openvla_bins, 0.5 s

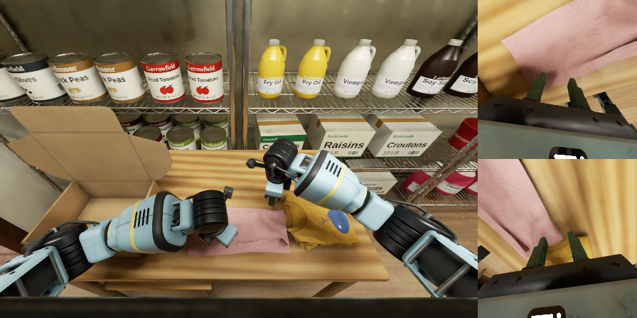R 116 129 633, 4 66 75, 27 -73 63, 40. L -61 225 553, -1 56 83, 81 49 -32, 43. Base. Head 0 44. Camera 1429, 0 -72 -69

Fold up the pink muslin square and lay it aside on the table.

111 129 134 119 175 179 93 141 135 128 123 105 96 100 128 128 128 128 128
